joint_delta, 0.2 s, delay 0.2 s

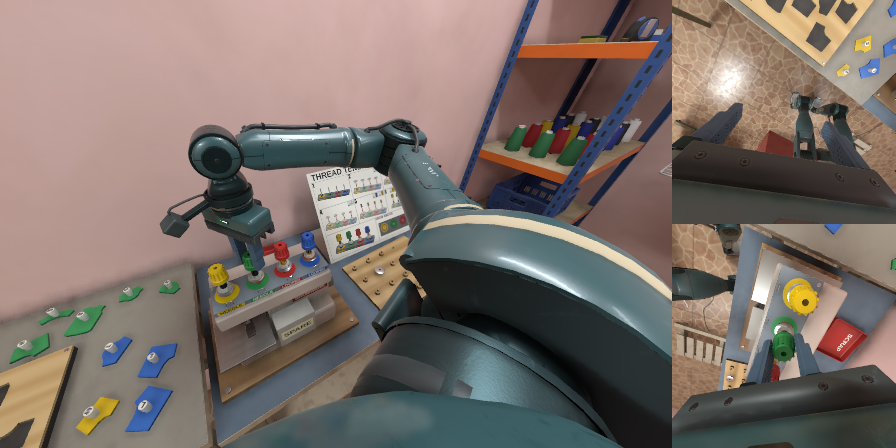R joints 97 52 -87 115 98 -96 -39, 402 -200 1025, -1 0 -100, 97 22 -1, 29. L joints -7 114 26 123 119 -92 40, 324 329 1112, 0 0 -100, 0 -100 0, 110. Torso joints 398. Base. Head -51 37. Camera 85 -68 1340, 50 -62 -60, -78 -63 0

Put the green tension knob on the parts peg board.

R494495516498499486025471 L500501501498502499499500 T498 E501500
